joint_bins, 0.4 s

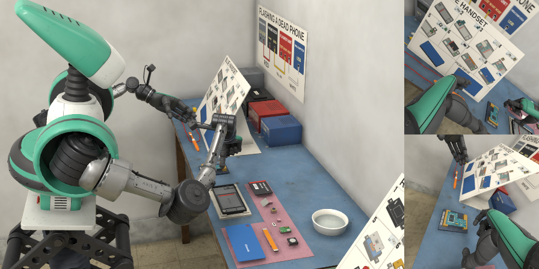R joints 66 5 -60 85 55 -71 -4, 494 160 60, -2 3 -100, 38 92 2, 38, tips 16 10 115, 15 83 114, 7 43 75, -10 40 66, -22 39 60. L joints -35 39 57 125 96 -59 50, 392 400 142, 38 -82 -42, -80 -52 30, 96, tips 15 12 123, 21 -106 124, 4 -106 125, -13 -107 122, -28 -104 102. Torso joints 204. Base. Camera 172 -1289 842, 16 90 -42, 98 -19 -4

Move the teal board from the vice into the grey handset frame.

136 106 120 92 158 133 64 67 129 134 124 129 122 125 128 128 128 128 128 128 128 128 128 128 128 128 128 128 128 128 255 128 128 128 128 128 128 128 128 128 128 128 128 128 128 128 128 128 128 128
